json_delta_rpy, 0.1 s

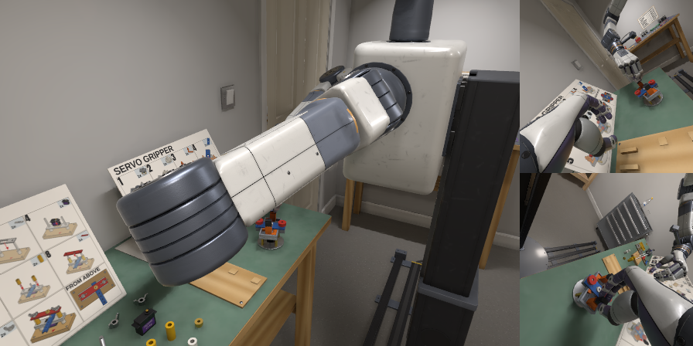R 361 -22 106, 23 11 -97, -42 91 0, 6, tips 15 35 124, 23 57 125, 6 55 125, -10 42 56, -22 41 51. L 421 225 162, 13 -38 -92, -27 87 -40, 30, tips 15 -24 125, 23 -69 126, 7 -69 125, -10 -41 66, -21 -39 60. Base. Camera -71 757 596, 48 -78 -39, -86 -52 -1

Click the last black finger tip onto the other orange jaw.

{"right": {"grip": 0.00}}
